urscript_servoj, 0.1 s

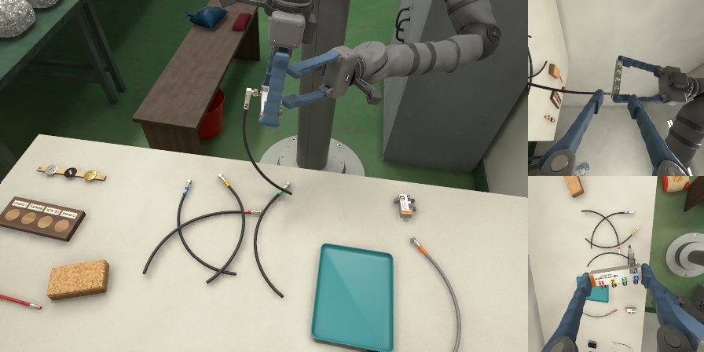R joints 97 0 -76 40 115 -128 -15, 715 -74 310, 18 -16 -97, -98 -14 -16, 97. L joints 43 29 -62 105 -48 -25 17, 638 -42 281, 73 -63 25, -19 16 97, 50. Camera 1228 13 753, -61 -13 -78, -16 99 -4
servoj([1.6992, 0.0086, -1.3225, 0.6977, 2.0154, -2.2416, -0.2650]) # right
rq_move(57) # right
servoj([0.7457, 0.5075, -1.0787, 1.8302, -0.8382, -0.4320, 0.2962]) # left
rq_move(153) # left

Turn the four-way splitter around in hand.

servoj([1.7218, 0.0147, -1.3681, 0.6646, 2.0345, -2.2086, 0.1607]) # right
rq_move(76) # right
